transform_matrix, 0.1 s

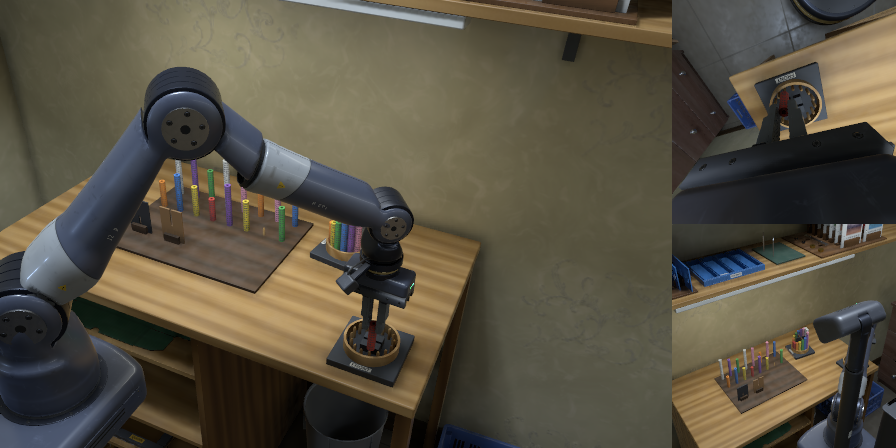R 363 -430 111, 0 0 -100, 6 100 0, 14. Base. Camera -399 -630 831, 78 29 -55, 38 -93 5
matrix: -0.998 0.056 -0.001 0.363 0.056 0.998 0.001 -0.430 0.001 0.001 -1.000 0.111; gripper: 0.014
base: 0.000 0.000 0.000

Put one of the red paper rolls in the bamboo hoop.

matrix: -0.998 0.056 -0.001 0.363 0.056 0.998 0.001 -0.428 0.001 0.001 -1.000 0.108; gripper: 0.011
